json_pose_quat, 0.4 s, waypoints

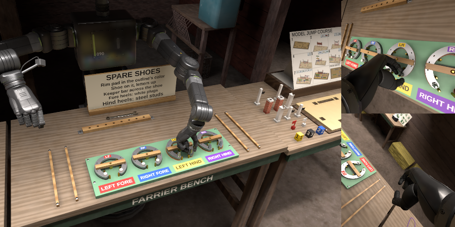R 524 -358 301, 0 1 -100, 94 35 0, 10, tips 17 29 106, 17 65 108, 7 43 74, -10 40 66, -22 39 59. L 582 223 59, 26 27 -93, 64 67 38, 18, tips 17 -30 125, 24 -64 125, 6 -63 125, -10 -42 57, -22 -40 53. Base. Camera 1366 -294 920, -72 37 -59, 41 91 7
{"right": {"position": [0.524, -0.358, 0.301], "rotation": [0.003, -0.572, -0.820, -0.002], "gripper": 0.010, "thumb": [0.017, 0.029, 0.106], "index": [0.017, 0.065, 0.108], "middle": [0.007, 0.043, 0.074], "ring": [-0.010, 0.040, 0.066], "little": [-0.022, 0.039, 0.059]}, "left": {"position": [0.582, 0.223, 0.059], "rotation": [0.070, 0.367, 0.910, 0.179], "gripper": 0.018, "thumb": [0.017, -0.030, 0.125], "index": [0.024, -0.064, 0.125], "middle": [0.006, -0.063, 0.125], "ring": [-0.010, -0.042, 0.057], "little": [-0.022, -0.040, 0.053]}, "base": [0.000, 0.000, 0.000]}

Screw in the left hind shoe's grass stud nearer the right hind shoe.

{"right": {"position": [0.524, -0.357, 0.301], "rotation": [0.002, -0.569, -0.823, -0.002], "middle": [0.007, 0.044, 0.073], "ring": [-0.010, 0.041, 0.066], "little": [-0.021, 0.039, 0.059]}, "left": {"position": [0.584, 0.225, 0.059], "rotation": [-0.020, -0.099, 0.976, 0.192], "gripper": 0.019, "thumb": [0.015, -0.030, 0.125], "middle": [0.006, -0.064, 0.124], "ring": [-0.010, -0.041, 0.066], "little": [-0.021, -0.039, 0.058]}}
